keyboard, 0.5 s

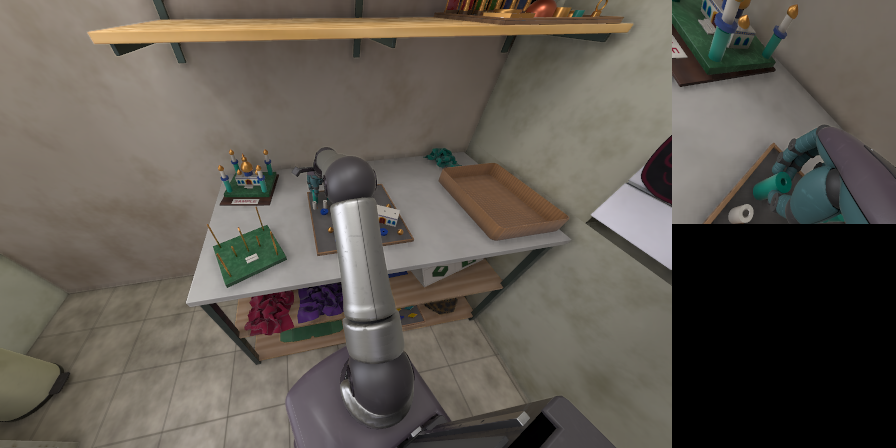R -90 580 775, 0 100 0, -41 0 91, 16, tips 15 31 124, 24 62 125, 6 63 125, -10 40 65, -21 39 59. Base. Camera 1466, 0 71 71, 100 0 0

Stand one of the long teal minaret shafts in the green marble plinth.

> a23 r43 s19 j1 x15 thumb -1 -2 0 index 0 -1 -1 ring 0 0 -4 little 0 1 -3
